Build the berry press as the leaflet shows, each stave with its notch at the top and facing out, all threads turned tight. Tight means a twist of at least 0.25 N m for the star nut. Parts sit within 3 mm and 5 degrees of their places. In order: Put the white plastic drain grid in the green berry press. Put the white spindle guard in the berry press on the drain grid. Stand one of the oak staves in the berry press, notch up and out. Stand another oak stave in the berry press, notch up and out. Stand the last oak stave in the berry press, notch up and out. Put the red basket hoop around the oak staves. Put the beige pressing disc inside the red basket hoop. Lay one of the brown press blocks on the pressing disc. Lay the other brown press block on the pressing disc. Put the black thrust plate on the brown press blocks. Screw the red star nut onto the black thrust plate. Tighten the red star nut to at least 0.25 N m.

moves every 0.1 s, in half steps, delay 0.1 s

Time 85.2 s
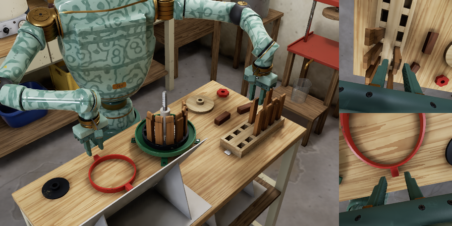C538 R431718474500600500427500431038e359661485 L577697517500600500432500574031e568640589

hold
hold
hold
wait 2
L500478500
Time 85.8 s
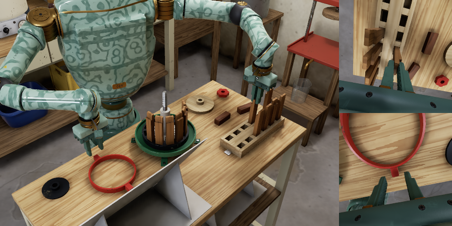C538 R431718473500600500427500431038e359661485 L577697517499600500432499574009e568640589

L500458500
L497446503500498500500
L491444504500492500500
L466448513500486500500
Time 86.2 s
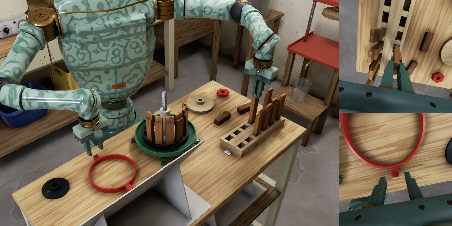C538 R431718473500600500427500431038e359661485 L576689517500600500431500573009e568638589

L438454524500480500500
L410458535500474500500
L393462541500472502500
L385466543500470502500
